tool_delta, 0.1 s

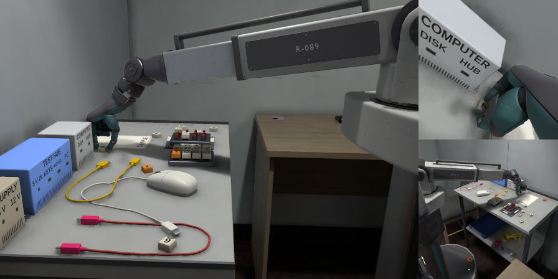R -287 331 1010, 0 100 0, -99 0 15, 9, tips 15 27 122, 15 66 123, 6 36 87, -8 31 78, -18 32 70. Base. Camera 350, 0 29 96, 100 -2 0

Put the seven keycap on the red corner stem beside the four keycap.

R501499503500500500495t500504500i500496499m500500500r499499499l500500500 B500500500
